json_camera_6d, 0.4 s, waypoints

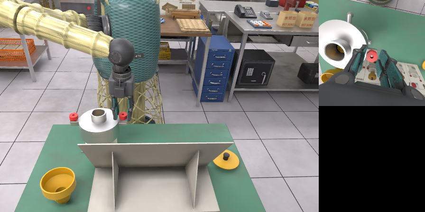R -132 24 899, -6 82 57, 100 8 -1, 36. Camera 728, 5 -82 -57
{"arm": {"position": [-0.132, 0.024, 0.899], "rotation": [0.051, -0.569, 0.821, 0.997, 0.076, -0.010], "gripper": 0.036}}

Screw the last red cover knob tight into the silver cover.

{"arm": {"position": [-0.131, 0.024, 0.899], "rotation": [-0.681, -0.451, 0.577, 0.730, -0.358, 0.582], "gripper": 0.036}}
